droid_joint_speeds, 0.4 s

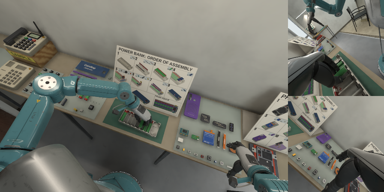R joints 8 59 36 130 67 -99 19, 400 -430 1007, 0 0 -100, 100 0 0, 96, tips 15 -12 123, 21 106 124, 4 106 125. L joints 103 20 -106 89 120 -45 -39, 467 -29 899, -5 -1 -100, 9 100 -1, 14, tips 15 -32 125, 21 -61 125, 4 -61 125. Torso joints 253. Base. Camera 202 -95 1620, 50 13 -86, 33 -94 5

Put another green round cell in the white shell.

[0.00, 0.00, 0.00, 0.00, 0.00, 0.00, 0.00, 0.00, 0.000, 0.000, 0.000, 0.000, 0.000, 0.000, 0.000, 0.000, 0.000, -0.30, 0.31, 0.20, 0.21, -0.01, 0.32, -0.33, 1.00, 0.000, 0.000, 0.000, 0.000, 0.000, 0.000, 0.000, 0.000, 0.000, 0.000, 0.000, 0.000, 0.000]
